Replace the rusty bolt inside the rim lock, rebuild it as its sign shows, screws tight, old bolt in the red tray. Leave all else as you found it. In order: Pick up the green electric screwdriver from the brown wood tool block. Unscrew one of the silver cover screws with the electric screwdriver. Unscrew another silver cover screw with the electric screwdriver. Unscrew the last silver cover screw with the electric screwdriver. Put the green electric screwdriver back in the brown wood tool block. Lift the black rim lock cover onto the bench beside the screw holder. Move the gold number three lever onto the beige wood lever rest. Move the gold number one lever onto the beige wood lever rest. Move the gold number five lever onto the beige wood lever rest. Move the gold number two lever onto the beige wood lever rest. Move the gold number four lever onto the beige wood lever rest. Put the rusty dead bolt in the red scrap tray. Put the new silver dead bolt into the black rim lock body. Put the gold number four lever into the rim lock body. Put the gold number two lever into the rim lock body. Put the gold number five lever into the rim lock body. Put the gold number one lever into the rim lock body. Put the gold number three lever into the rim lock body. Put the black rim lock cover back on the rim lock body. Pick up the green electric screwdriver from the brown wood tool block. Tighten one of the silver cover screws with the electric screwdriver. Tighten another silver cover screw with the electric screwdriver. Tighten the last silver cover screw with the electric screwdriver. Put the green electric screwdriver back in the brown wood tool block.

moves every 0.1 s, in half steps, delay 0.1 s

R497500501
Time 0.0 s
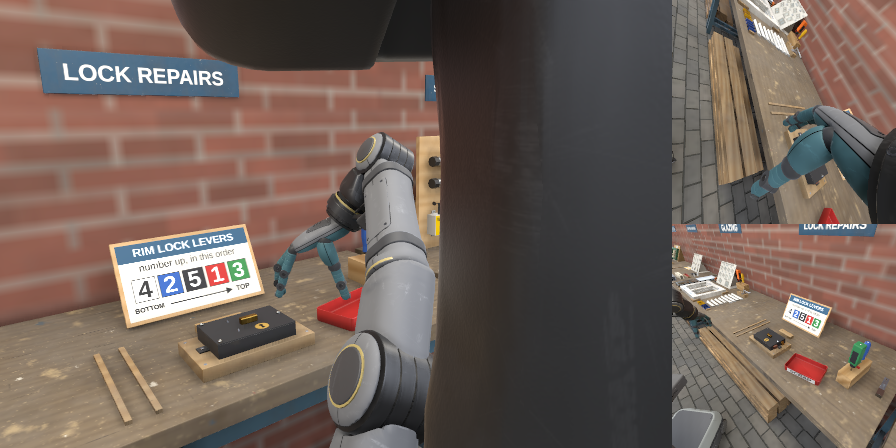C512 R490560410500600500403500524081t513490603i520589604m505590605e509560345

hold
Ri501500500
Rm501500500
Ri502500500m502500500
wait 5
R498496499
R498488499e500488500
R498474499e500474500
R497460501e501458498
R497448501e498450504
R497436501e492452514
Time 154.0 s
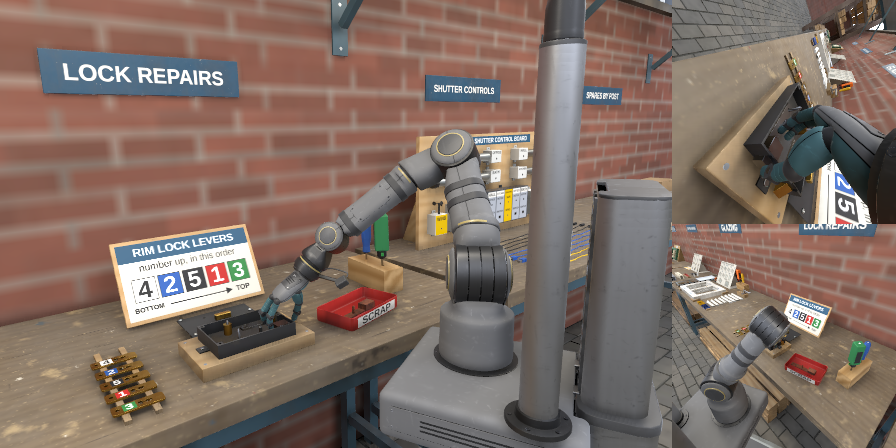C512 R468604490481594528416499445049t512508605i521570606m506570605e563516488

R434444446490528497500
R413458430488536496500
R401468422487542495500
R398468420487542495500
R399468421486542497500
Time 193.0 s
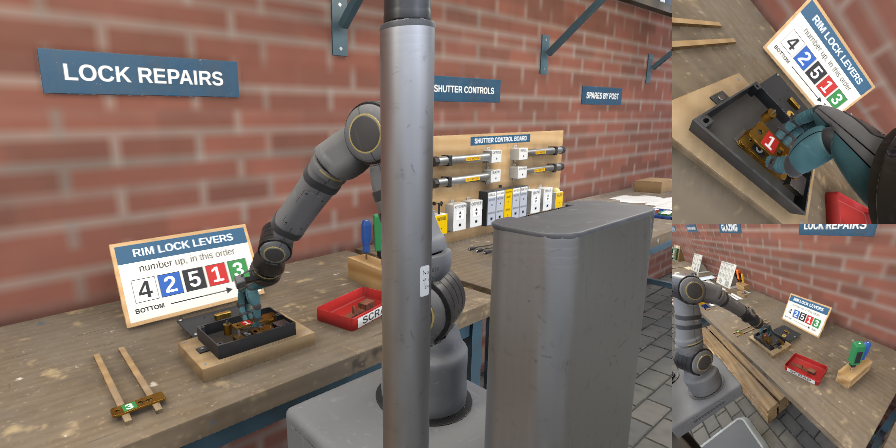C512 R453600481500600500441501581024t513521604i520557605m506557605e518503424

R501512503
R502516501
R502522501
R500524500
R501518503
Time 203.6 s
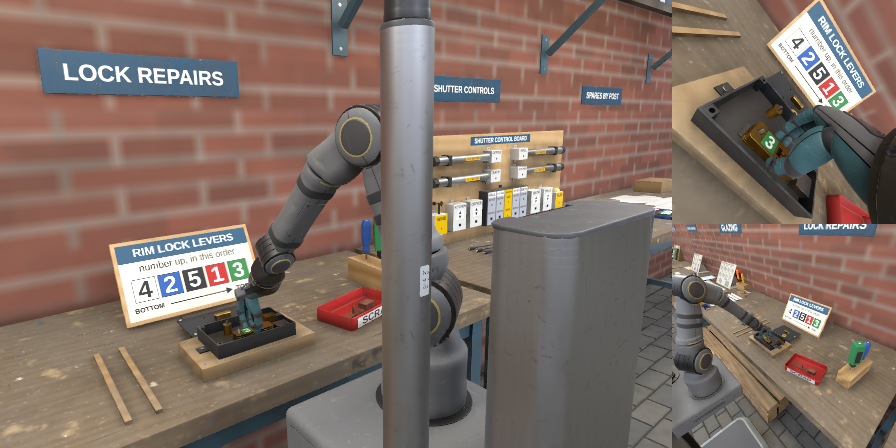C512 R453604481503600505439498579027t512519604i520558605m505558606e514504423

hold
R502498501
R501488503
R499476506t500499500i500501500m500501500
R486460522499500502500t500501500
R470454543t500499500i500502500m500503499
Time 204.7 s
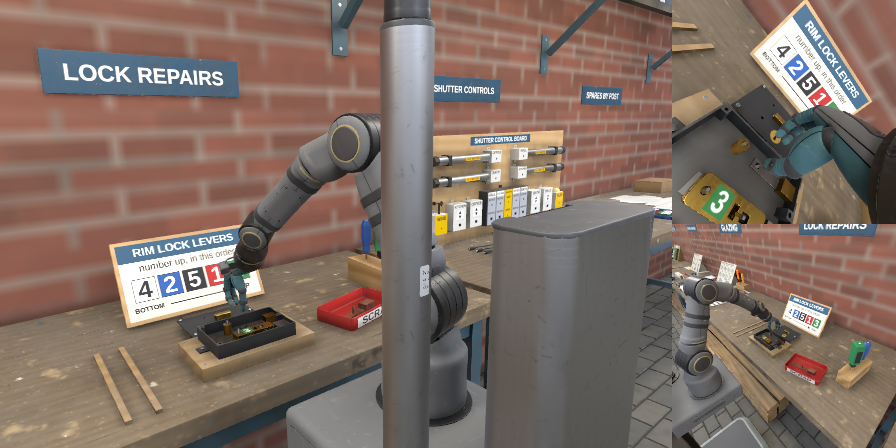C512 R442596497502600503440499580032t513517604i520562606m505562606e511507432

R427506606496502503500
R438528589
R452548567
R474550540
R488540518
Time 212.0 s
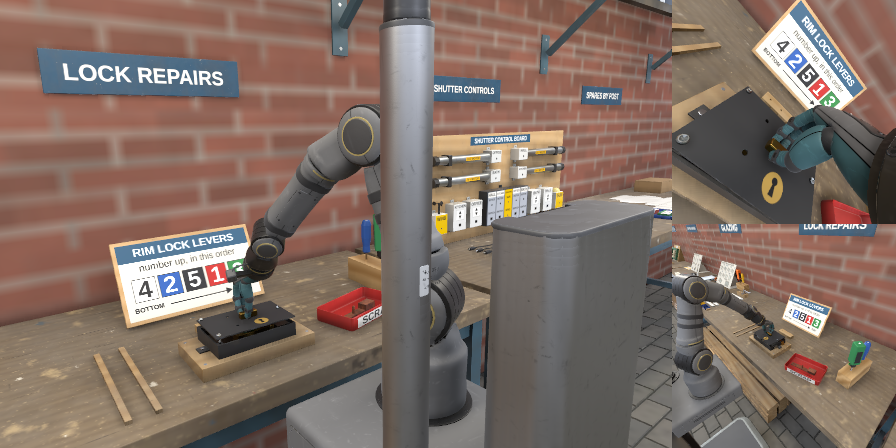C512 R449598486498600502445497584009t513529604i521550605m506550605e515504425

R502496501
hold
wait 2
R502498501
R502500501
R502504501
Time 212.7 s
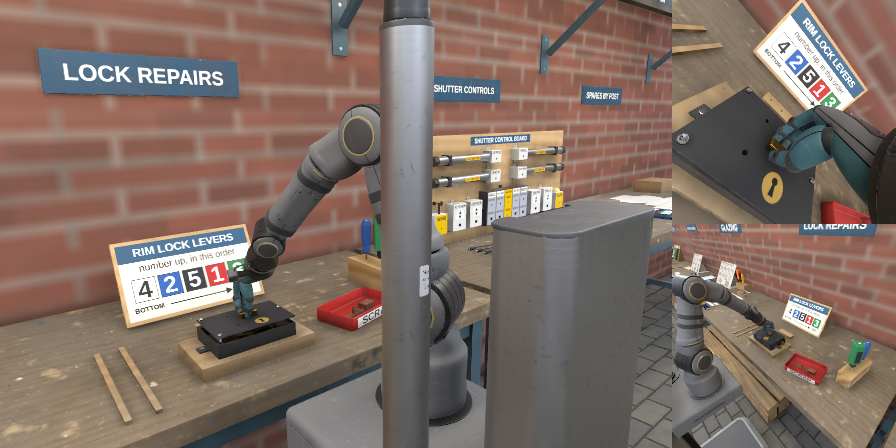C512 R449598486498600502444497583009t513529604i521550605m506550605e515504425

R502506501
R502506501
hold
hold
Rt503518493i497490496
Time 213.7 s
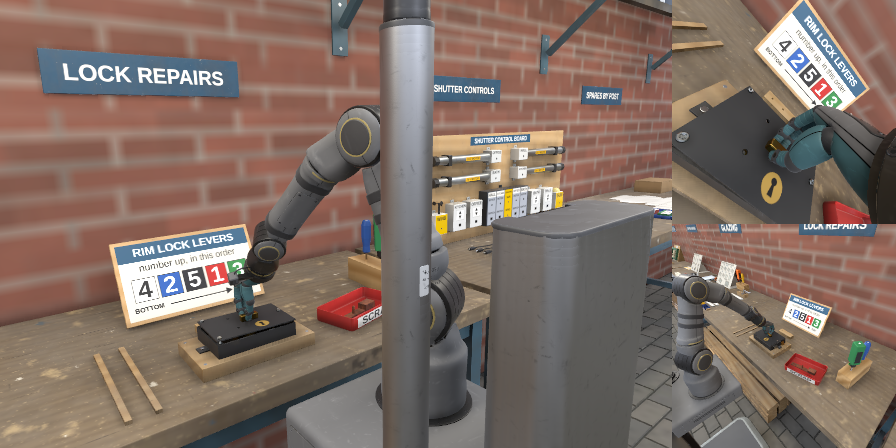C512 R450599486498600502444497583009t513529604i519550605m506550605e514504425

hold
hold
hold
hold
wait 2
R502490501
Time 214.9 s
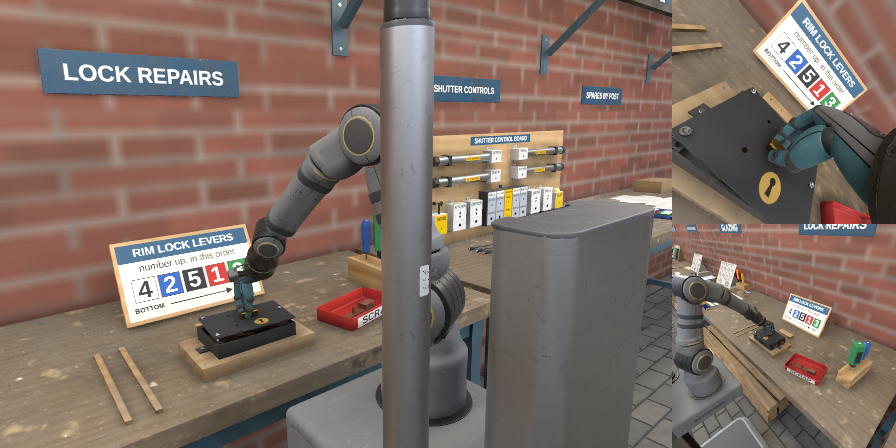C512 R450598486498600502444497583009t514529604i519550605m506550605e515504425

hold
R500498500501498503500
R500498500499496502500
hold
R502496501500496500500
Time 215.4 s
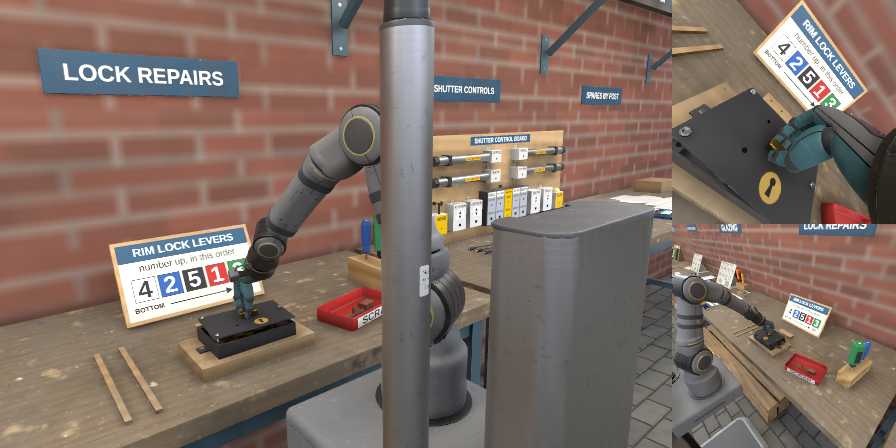C512 R450598486497600502443497582009t514529604i519550605m506550605e516504425

R499496502500494500500t501518493i499490496
R499496502500494500500
R499496502500494500500
R500496500500494500500
R502496501500494500500
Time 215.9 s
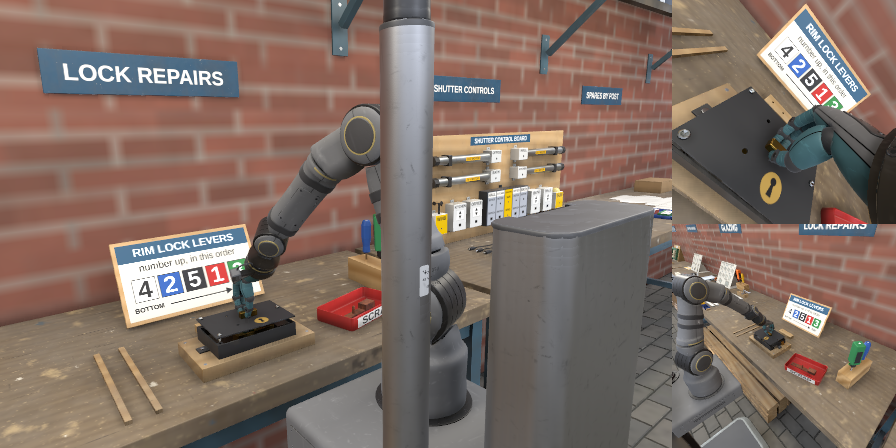C512 R449597486497600502440497580009t513529604i520550605m506550605e516504426

hold
R502498501499496502500
hold
hold
R500496500500500500500
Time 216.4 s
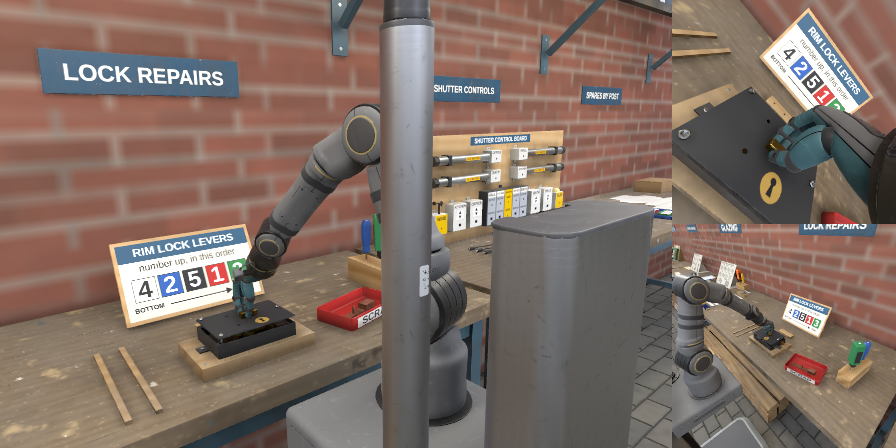C512 R449598486497600502438497578009t513529604i520550605m506550605e517504426

hold
hold
hold
R502496501500502500500
R502498501500504500500
hold
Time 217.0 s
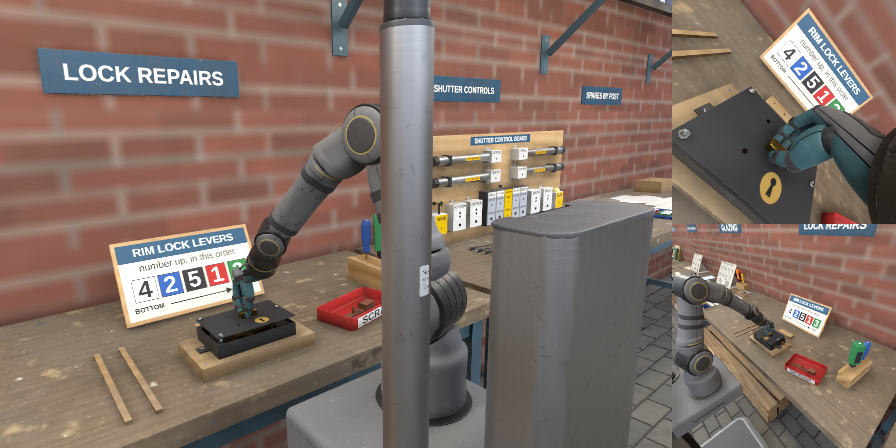C512 R449597486497600502438497578009t513529604i520550605m506550605e517504426

R500498500500504500500
hold
hold
hold
Rt500518493
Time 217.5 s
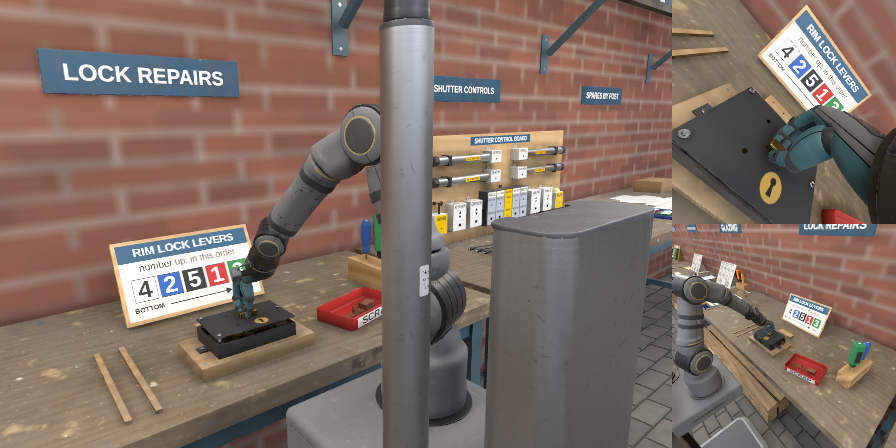C512 R449598486497600502440497580009t513529604i520550605m506550605e516504426

hold
hold
hold
R502498501
R503500499
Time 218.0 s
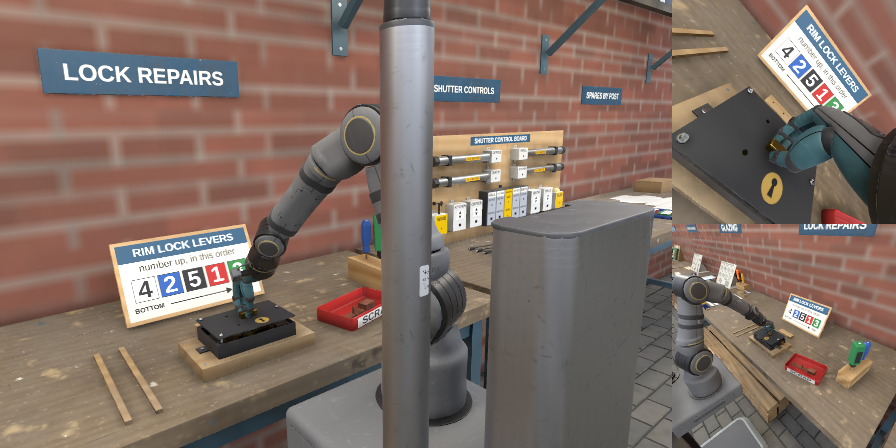C512 R449598486497600502440497580009t512529604i520550605m506550605e516504426

R503504499
R500508500
R500506500
hold
hold
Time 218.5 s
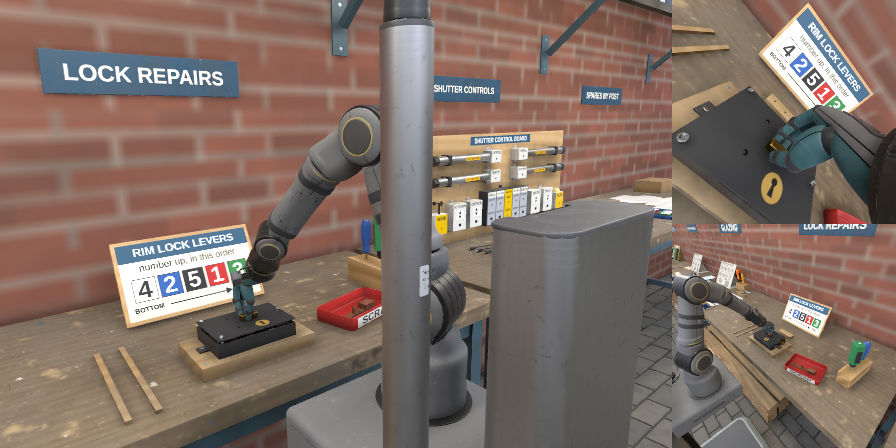C512 R449599486497600502440497580009t512529604i520550605m506550605e515504426

hold
hold
R502490501
R502484501
hold
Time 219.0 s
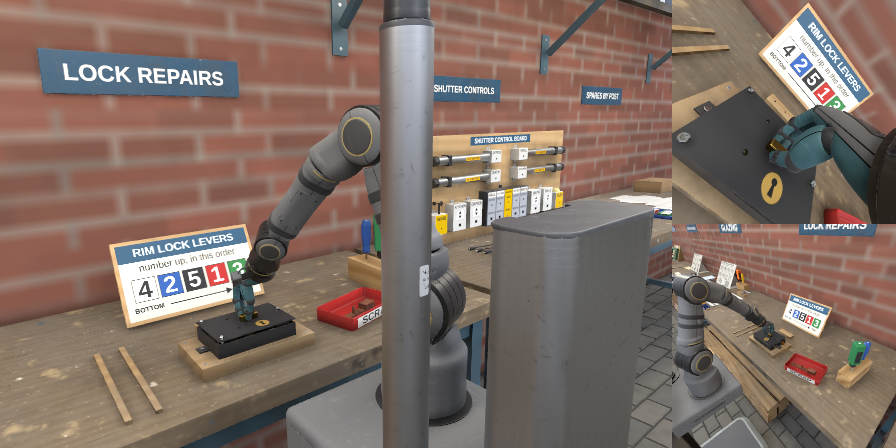C512 R449599486497600502440497580009t512529604i520550605m506550605e515504426

hold
hold
hold
R500496500498502499500
R499496502498504499500
R499496502500506500500
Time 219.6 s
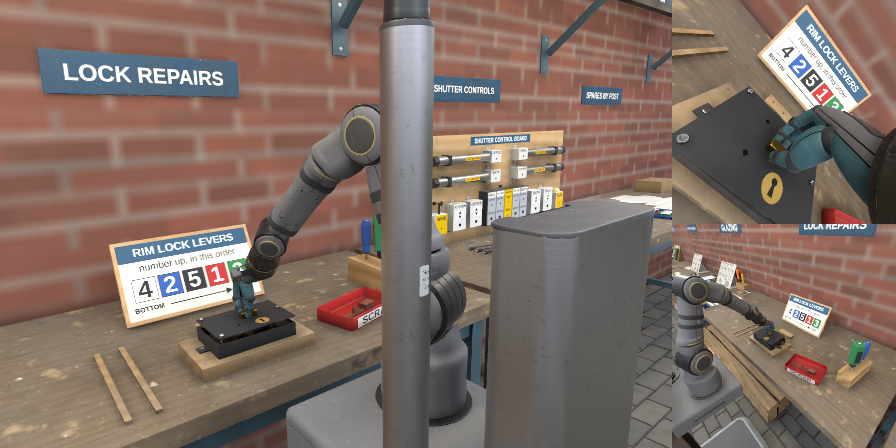C512 R449598486497600502440497580009t512529604i520550605m506550605e516504426

R499496502500506500500
hold
R502496501
hold
hold
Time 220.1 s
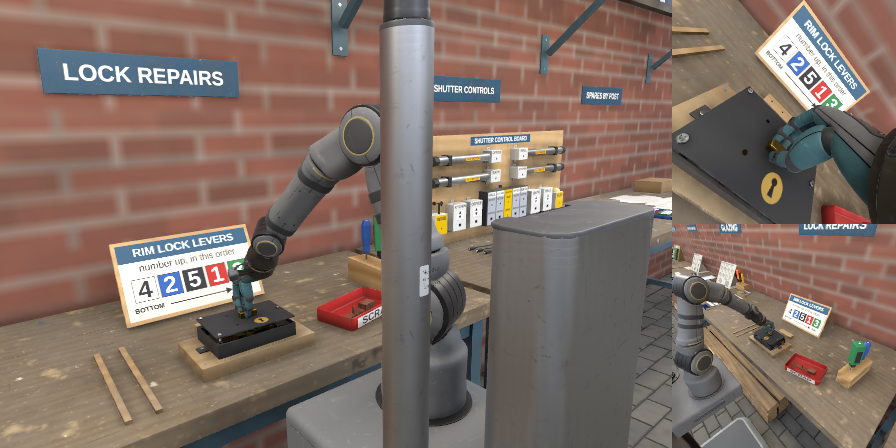C512 R449598486498600501442498582009t512529604i520550605m506550605e516504426

hold
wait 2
R502498501
R502502501
R502506501
R500508500t502518493i499491497m498490495
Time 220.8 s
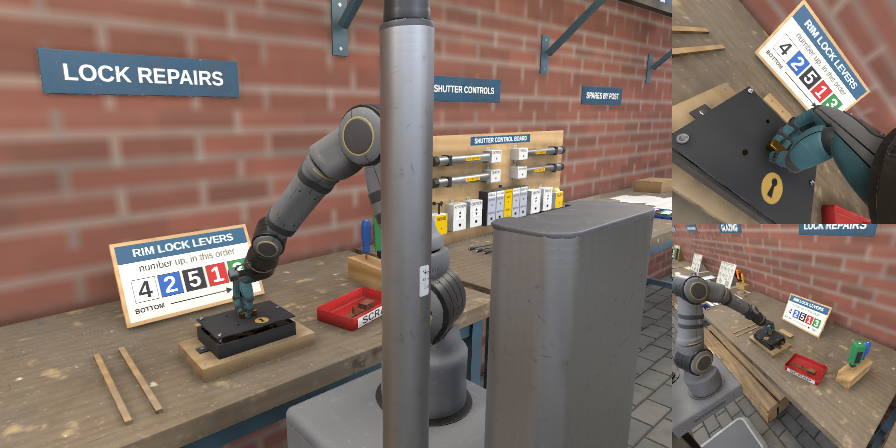C512 R449598486498600501442498582009t512529604i520550605m506550605e515504426

hold
hold
hold
Rm500491496
hold
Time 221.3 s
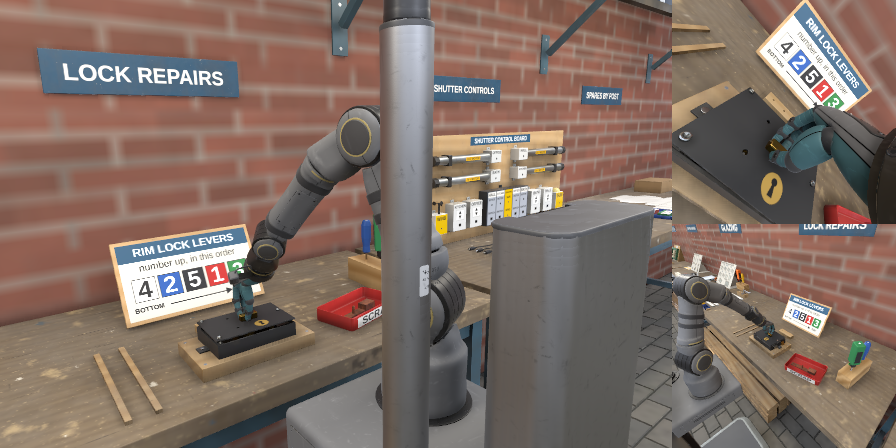C512 R449599486498600501442498582009t512529604i520550605m504550605e514504426

hold
hold
hold
R502490501
R502486501
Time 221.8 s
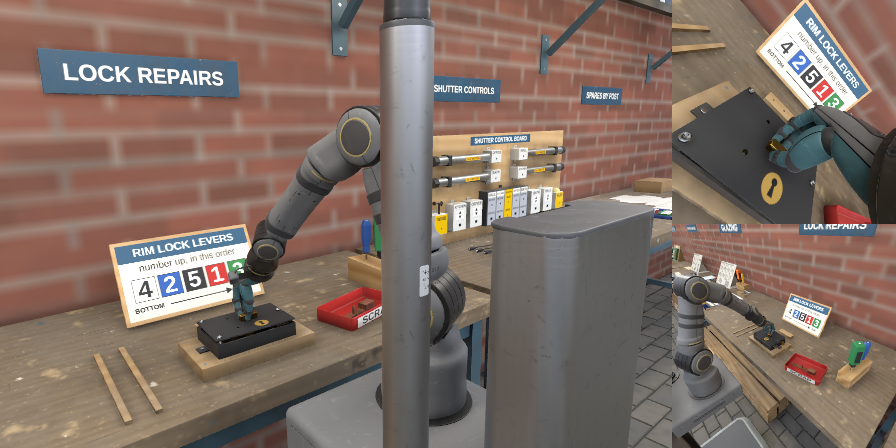C512 R449599486498600501442498582009t512529604i520550605m504550605e514504426

R502484501
hold
hold
hold
hold
R501498498500498500500
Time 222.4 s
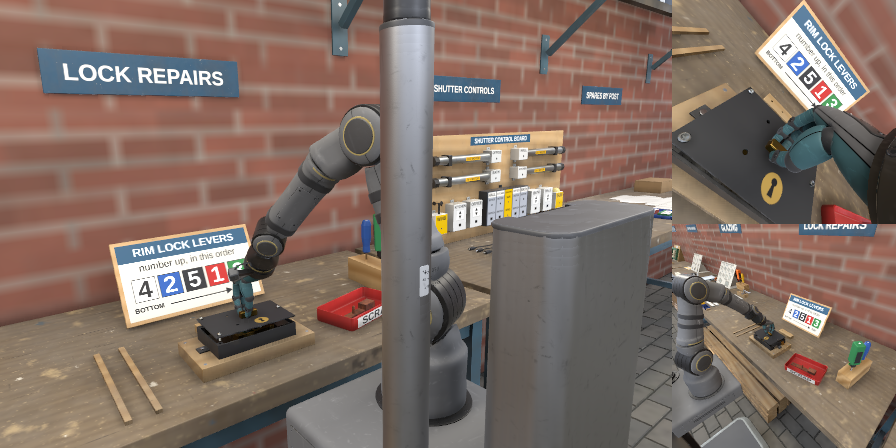C512 R449597486498600501442498582009t512529604i520550605m504550605e516504426

hold
hold
hold
R502496501500498500500
hold
hold
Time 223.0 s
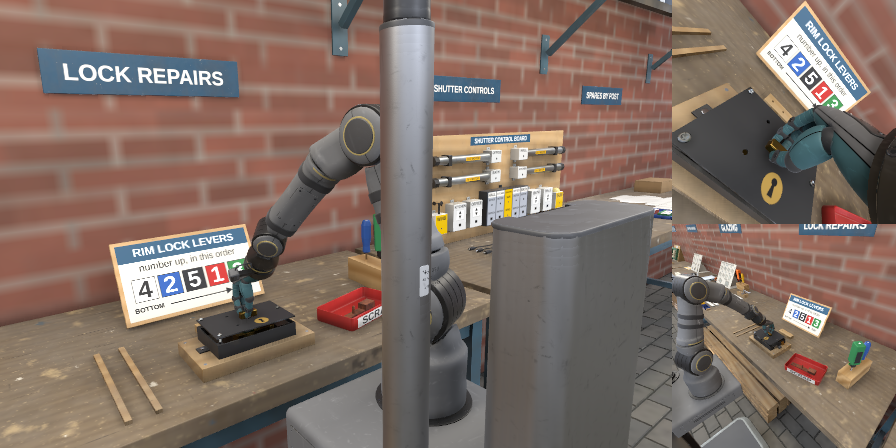C512 R449598486498600501442498581009t512529604i520550605m504550605e516504426

R500498500
hold
hold
R502496501
hold
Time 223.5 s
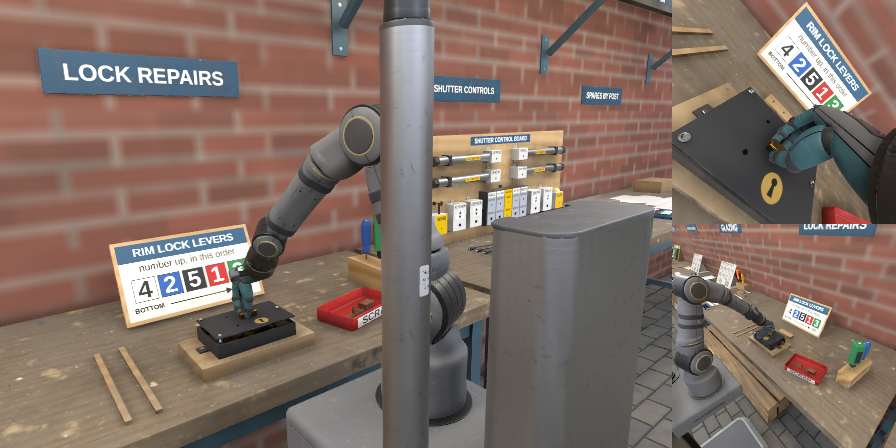C512 R449598486498600501441498581009t512529604i520550605m504550605e516504426

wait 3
R500498500
R500500500
R500504500501500503500
R502506501
R502506501t501517494i498490496
R502502501500500500500
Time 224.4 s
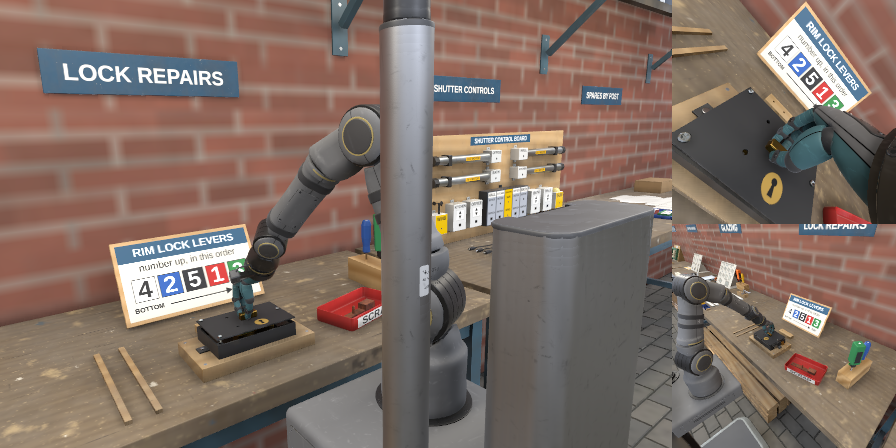C512 R449599486497600502441497581009t512529604i520550605m504550605e515504426

hold
hold
hold
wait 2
R500490500
R500484500
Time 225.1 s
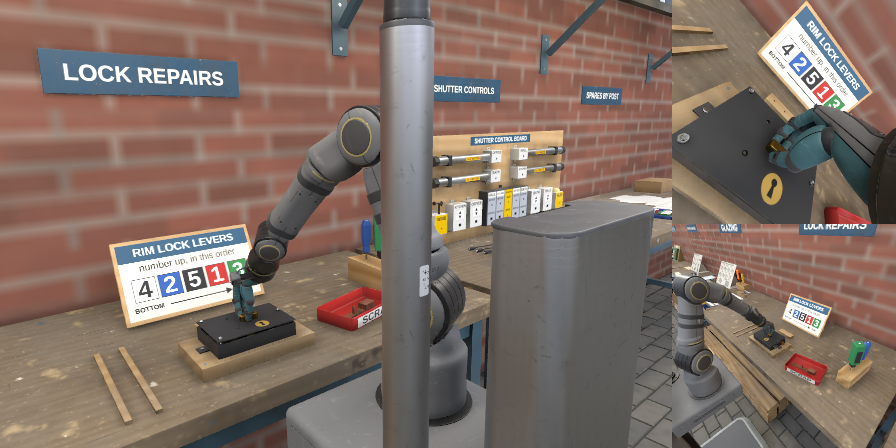C512 R449599486497600502441497581009t512528604i520549605m504550605e515504426

hold
hold
hold
R502496501
hold
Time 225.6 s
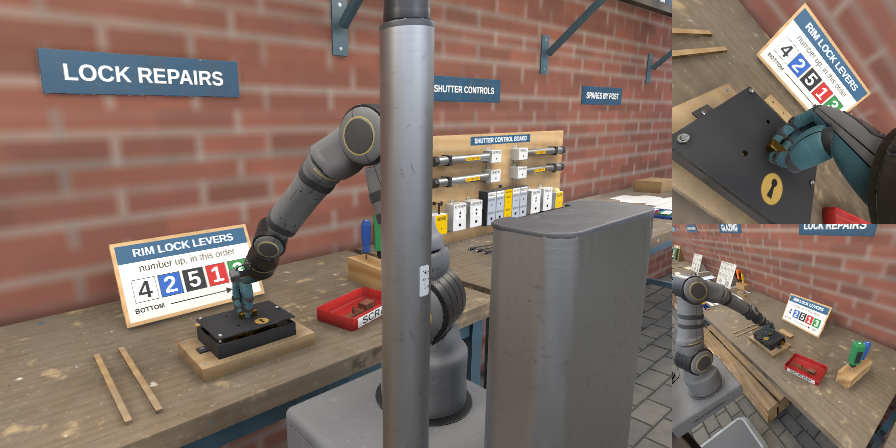C512 R449598486497600502441497581009t512528604i520549605m504550605e516504426

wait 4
R499496502499502497500
R499496502497502496500
R499496502497502496500
hold
hold
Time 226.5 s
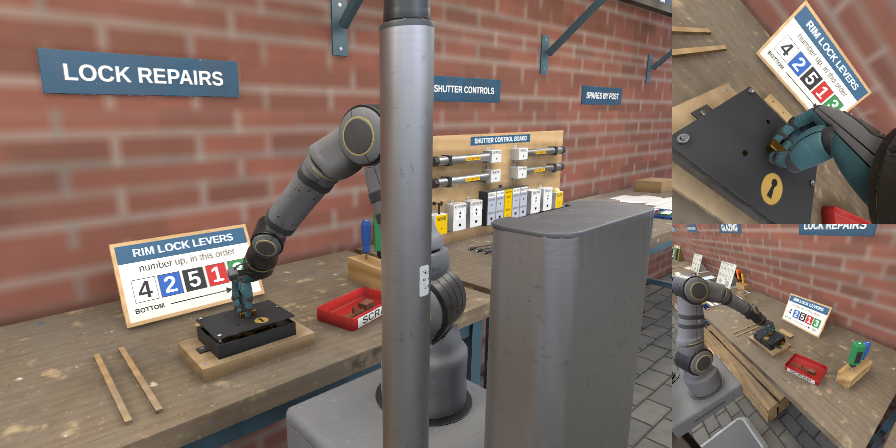C512 R449598486499600501442499581009t512528604i520549605m504550605e516504426

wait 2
R502498501
R502500501
R502504501
R500506500
R501506498
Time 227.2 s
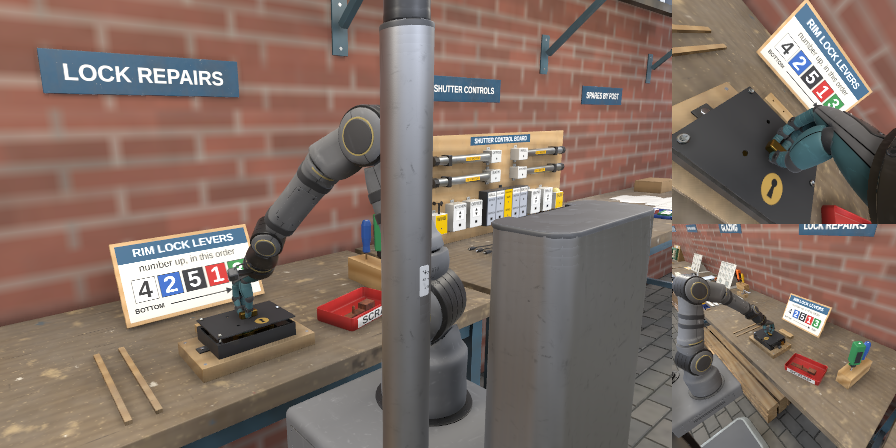C512 R449598486499600501442499581009t512528604i520549605m504550605e515504426

hold
hold
hold
hold
hold
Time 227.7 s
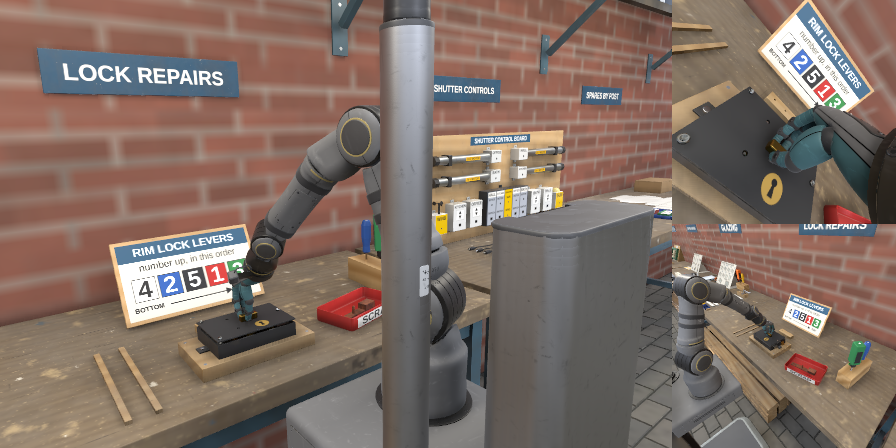C512 R449599486499600501442499581009t512528604i520549605m504550605e515504426

R502500501
R502504501
R502508501
R500506500
hold
hold
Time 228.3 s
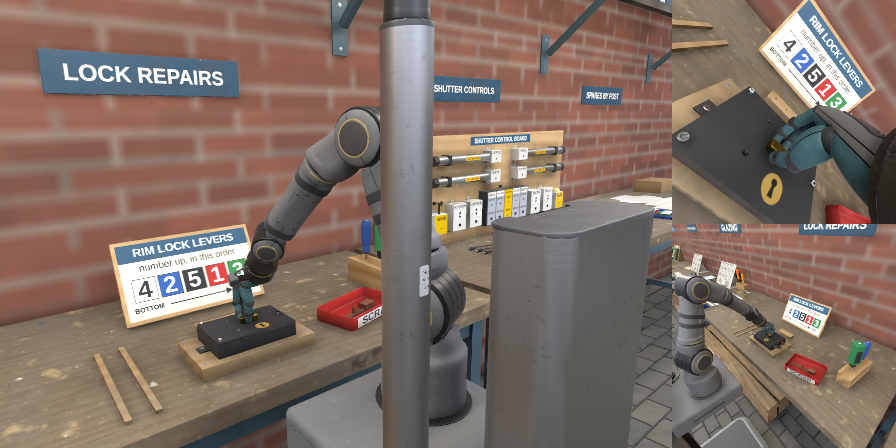C512 R449601486499600500442499581009t512528604i520549605m504550605e514505427

R502498501
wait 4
R502500501t501510497i499495498m501495498
Rt500499500i500499500m500499500
Ri500501500m500501500
Rt500499500i500502500m499502500
Rt500498500i500502500m499502500
Rt500497500i500503500m499503500
Rt500492500i500508500m500508500
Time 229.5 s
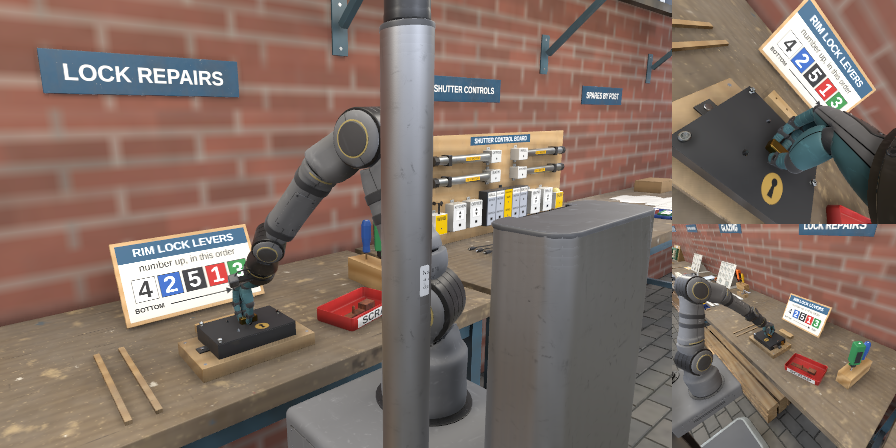C512 R449601486499600501442499581014t512526605i520552605m504552606e513505427

Rt501490500i500510500m501510500
Ri500508500m502508500
Rt501496500
Ri500502500
hold
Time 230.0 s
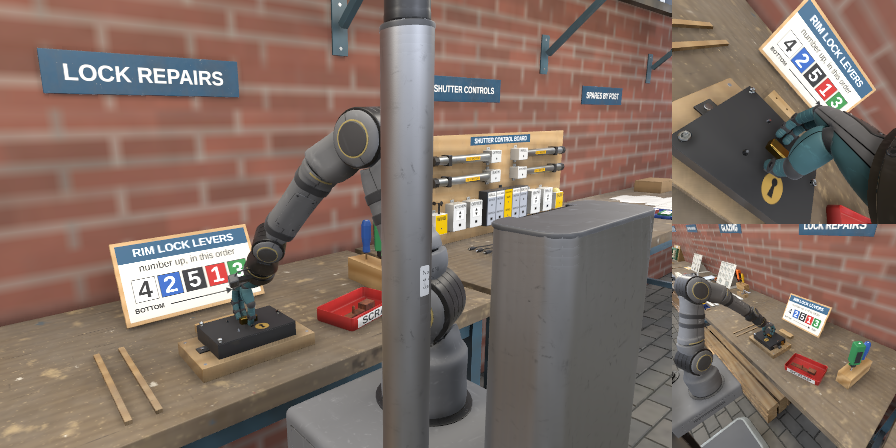C512 R449601486499600501442499581035t513515605i520563605m505563606e513505427

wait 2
R499490502
R499472502
R507448508500502500500
R517426518500506500500
R531412535500510500500
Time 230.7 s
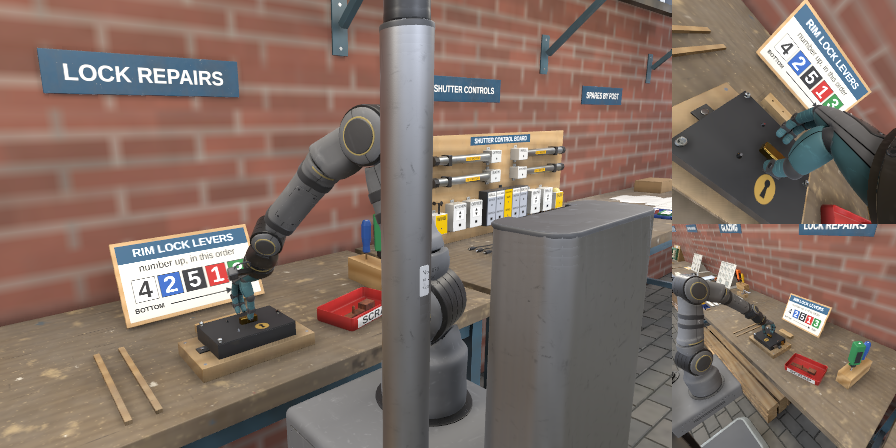C512 R449596486499600501442499582035t513515605i520563605m505563606e516504426

R546406550500514500500
R559404563498518499500
R566406572498520499500
R567406574500522500500
R568408575500522500500
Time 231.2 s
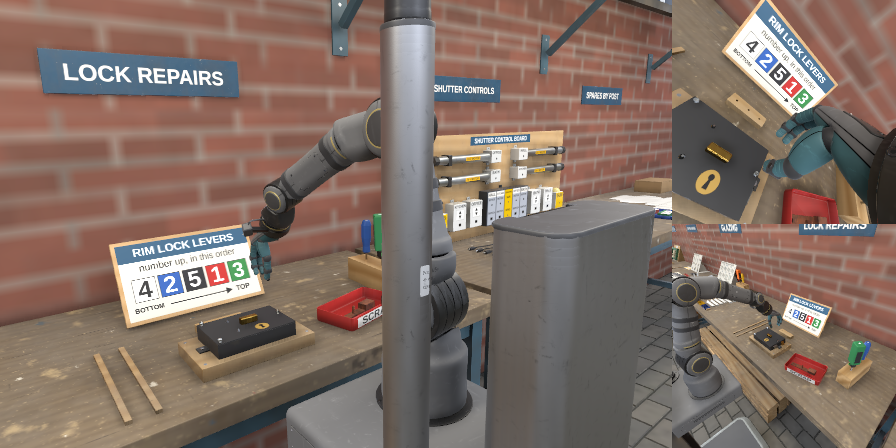C512 R460577497499600500452499588035t513515605i520563605m505563606e524502422

R568408575500522500500
R572410577500522500500
R573418580501522498500
R577430585501524498500
R582444592501526498500
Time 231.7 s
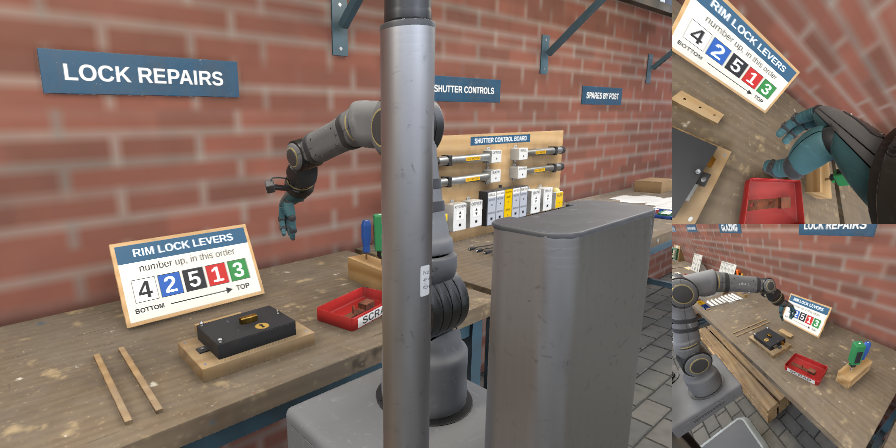C512 R474558513499600501466499594035t513515605i520563605m505563606e527501422

R587460597500528500500
R590474598500530500500
R592486599500530500500
R592494599500530500500
R592500599501528498500
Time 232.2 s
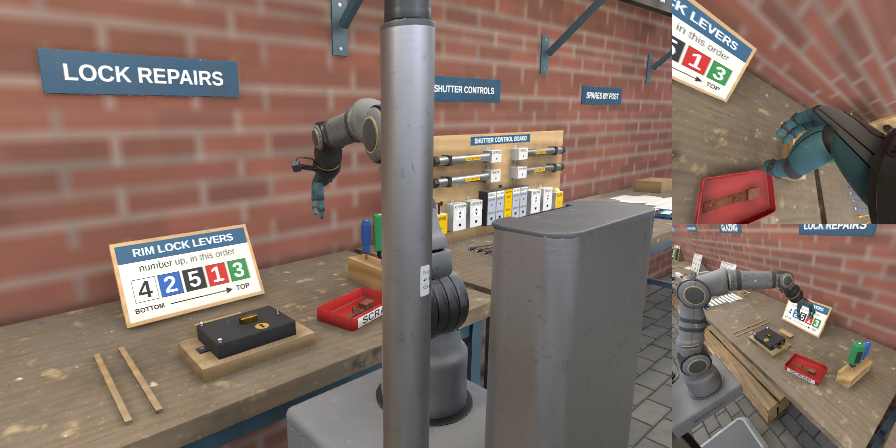C512 R492551533500600500486500599035t513515605i520563605m505563606e524504431

R582500592501526498500
R570502576501522498500
R549500553500516500500
hold
hold
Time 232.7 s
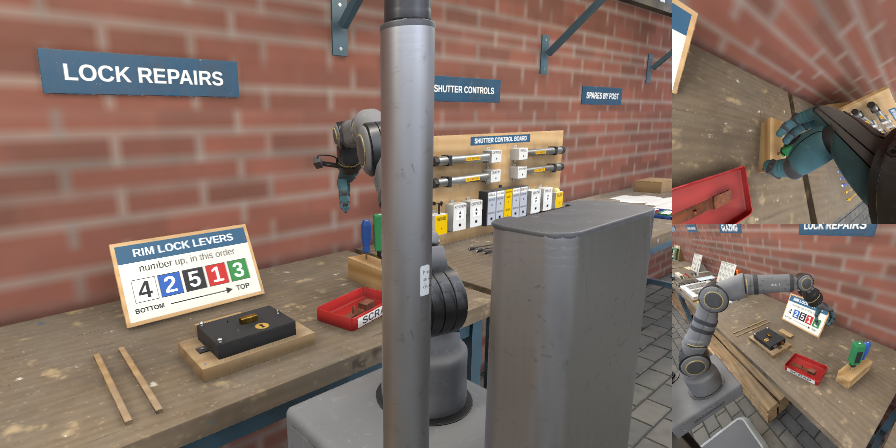C512 R507552549500600500502500600035t513515605i520563605m505563606e522509445

hold
hold
B501496500
B503486500
B507471500
B510456500
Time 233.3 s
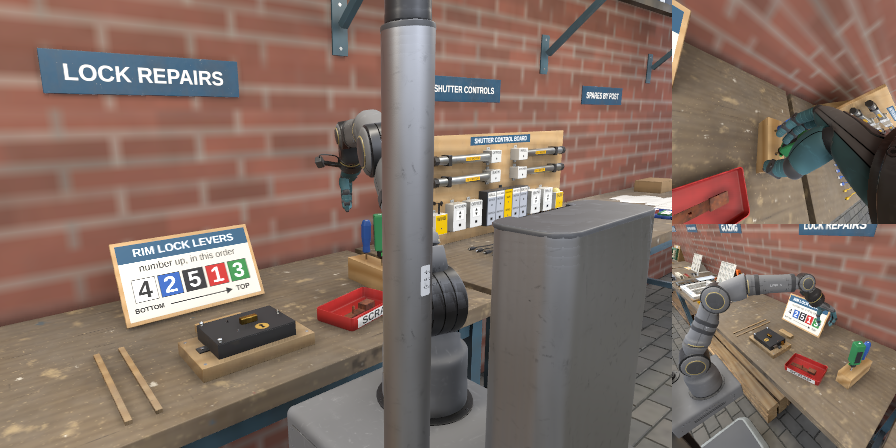C512 R508551550500600500503500600035t513515605i520563605m505563606e523510447

B513445500
B514440500
B514440499
B513445499
B510455500
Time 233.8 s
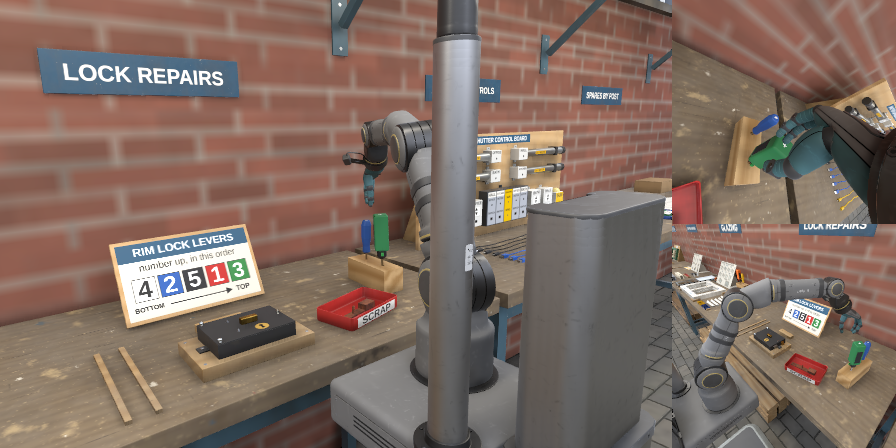C512 R527552571500600500503500600035t513515605i520563605m505563606e541510468

B507469500
B503485500
hold
hold
hold
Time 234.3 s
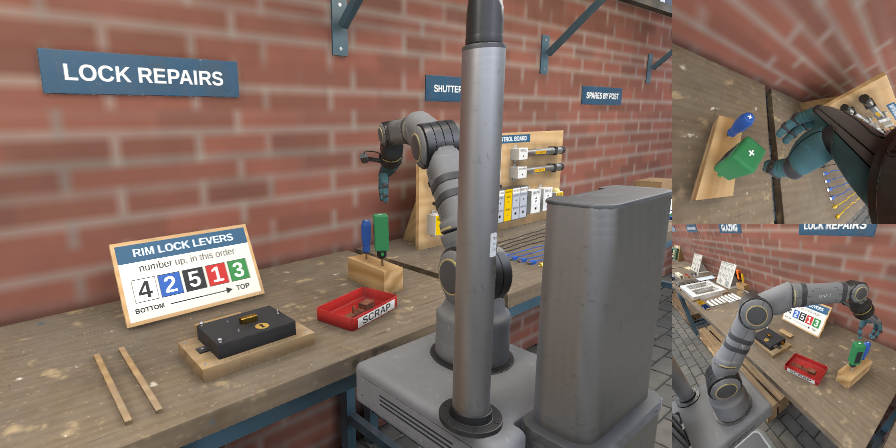C512 R536552582500600500503500600035t513515605i520563605m505563606e550510478

hold
hold
hold
R493516496t500499500i500502500m500502500
R488532493500498500500t500493500i500507500m500507500
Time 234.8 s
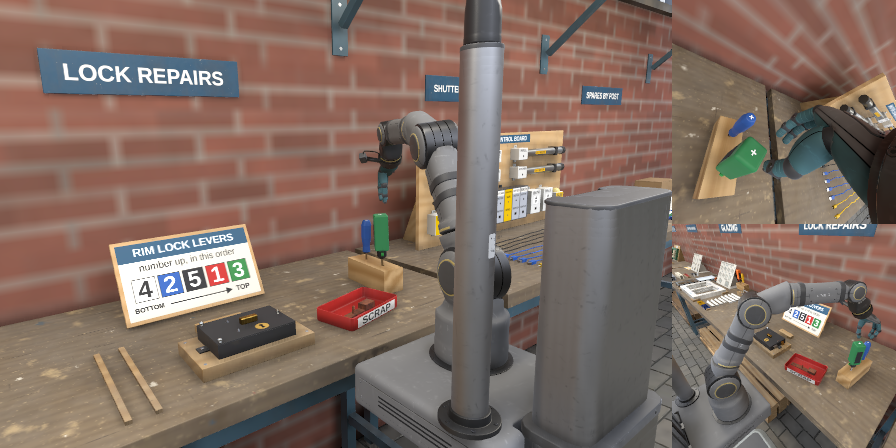C512 R536551581500600500503500600035t513515605i520563605m505563606e550510478

R488538493t500488500i500512500m500513500
R493530496t500484500i500515500m500515500
R498516499
hold
hold
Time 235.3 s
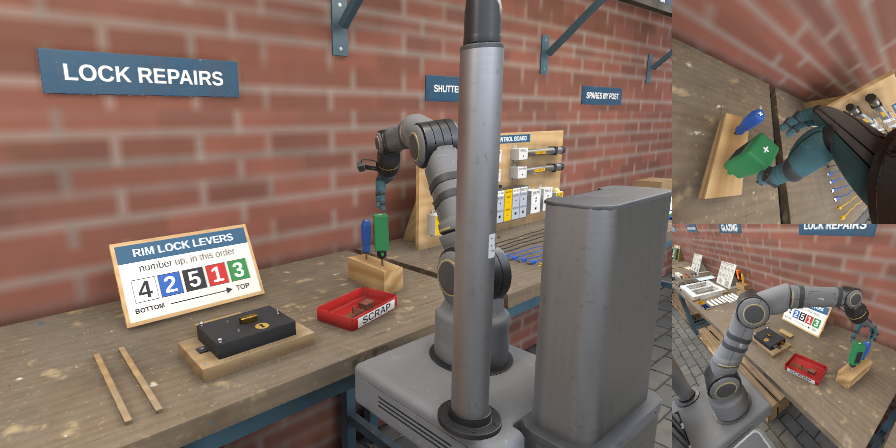C512 R534557581500600500502500600066t513500605i520579606m505579606e549510477

hold
R497528501t500502500i500497500m500498500
R494556503t500504500i500495500m500496500
R494574503i500495500
R496572503t500504500i500495500m500496500
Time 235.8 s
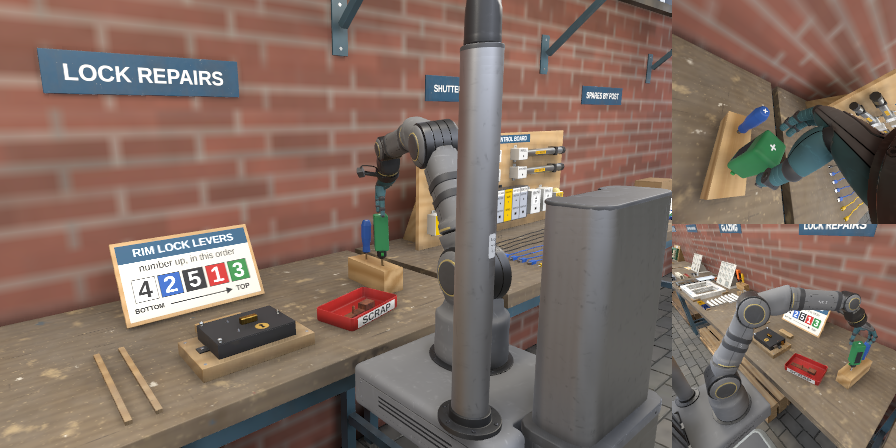C512 R534563581500600500502500600064t513500605i520577605m505578606e549510477

R500562500t500504500i500495500m500495500
R501552498
R500534500t500504500m500497500
hold
Rt500503500i500498500m500498499
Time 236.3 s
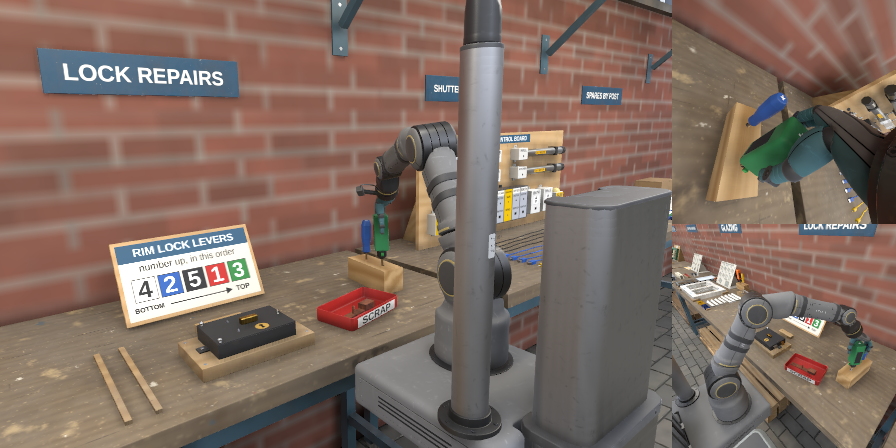C512 R533574581500600500502500600054t513505605i520571605m505572606e548511479

Rt500501500m500498500
Rt500504500i500495500m500495500
Ri500495500m500495500
Rt500504500i500495500m500495500
Rt500504500i500495500m500495500
Rt500504500i500495500m500495500
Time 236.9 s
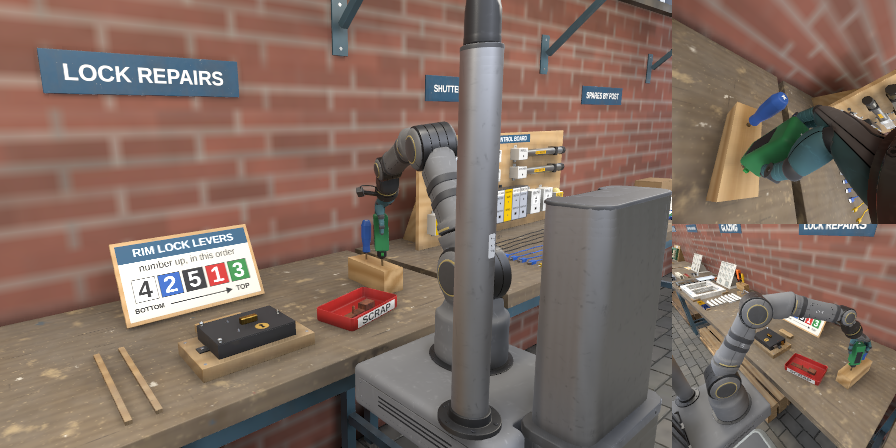C512 R533574581500600500502500600043t513510605i520566605m505566605e548511479

Rt500504500i500499500m500495500
Ri500499499m500499499
Rt501510498i499496499m500497498
Rt501515498i499493499m500494498
Rt501515497i499493499m500493498
Rt501515498i500491499m500491498
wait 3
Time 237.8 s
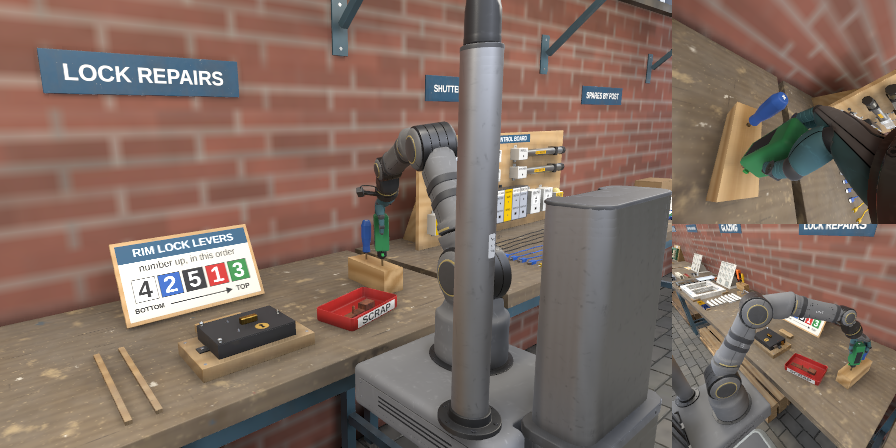C512 R533574581500600500502500600037t513513605i520563605m506563605e548511479

hold
hold
hold
R499498497
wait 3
R498468499500488500500
R498436499500478500500
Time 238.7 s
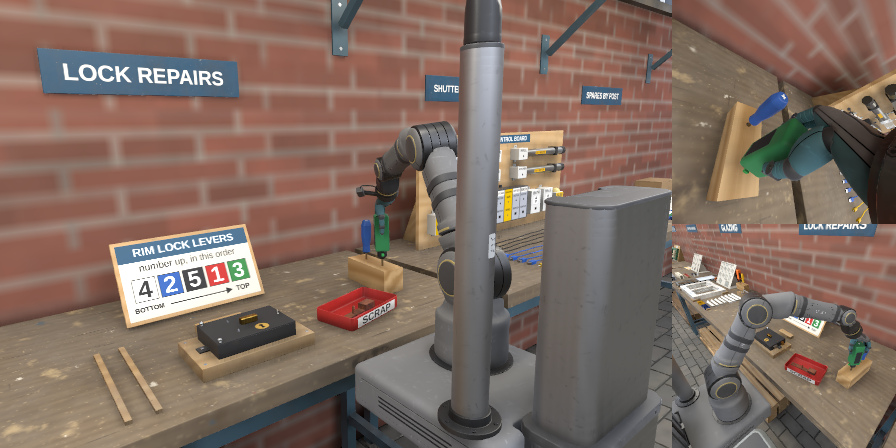C512 R533574581500600500502500600037t513513605i520562605m506563605e548511479

R500404500500468500500
R498392495500464500500
R481404476500466500500
R460424451500472500500
R435454422499480502500t502516497
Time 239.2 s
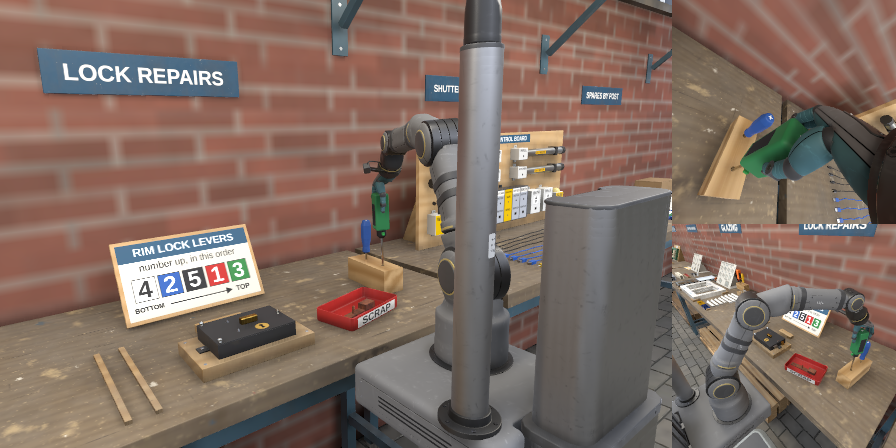C512 R532556579500600500480500598037t513513605i521562605m506563605e552509477

R422478404499486502500
R414492395499488502500
R411498391499490502500
R408498392499492502500
R411498391499492502500
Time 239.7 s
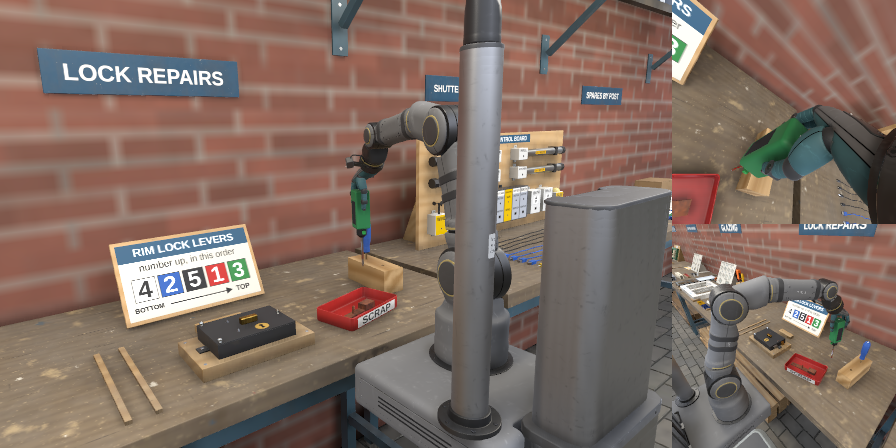C512 R515553559499600500470500596037t514513605i521562605m506563605e554503463

R410498393497492501500
R410498393497492501500
R410498393497492501500
R409498390499492502500
R411496391499492502500
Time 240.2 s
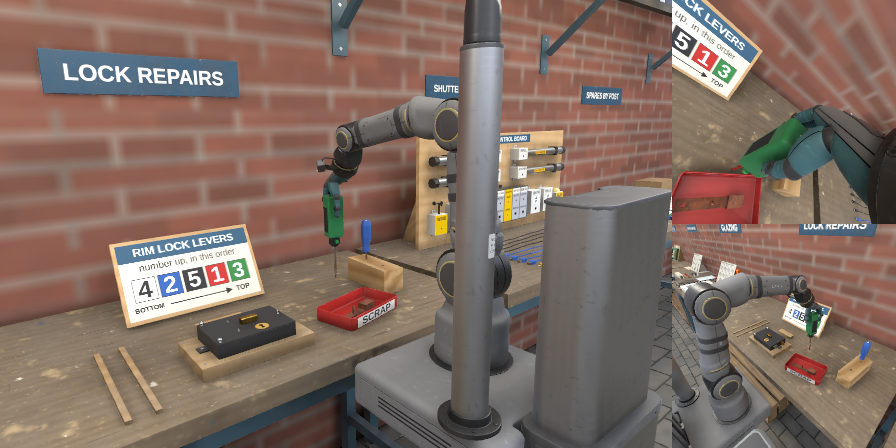C512 R496553536499600499465500594037t514513605i521562605m506563605e556501451

R410496393499492502500
R410496393499492502500
R410498393499492502500
R412500394499490502500
R414502397
